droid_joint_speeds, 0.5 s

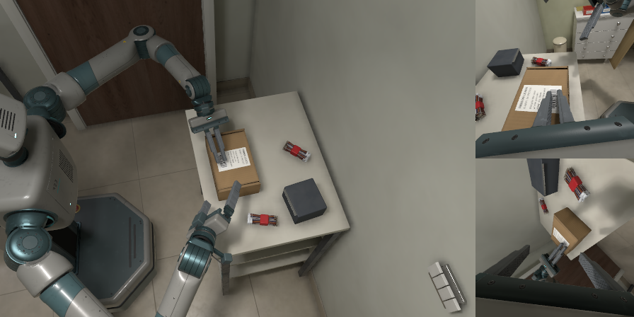R joints 62 51 -37 116 -83 60 116, 616 -131 197, 36 83 -43, -69 -8 -72, 128. L joints 85 45 -78 108 -80 52 -14, 634 54 95, 21 -72 -67, -96 -28 0, 14. Torso joints 522. Base. Camera 571 -599 1296, 9 47 -88, 99 -13 3

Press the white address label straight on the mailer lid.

[0.00, 0.00, 0.00, 0.00, 0.00, 0.00, 0.00, 0.00, 0.05, 0.00, -0.01, -0.01, 0.04, 0.01, 0.00, 0.89, -0.003, 0.000, 0.000, 0.000]
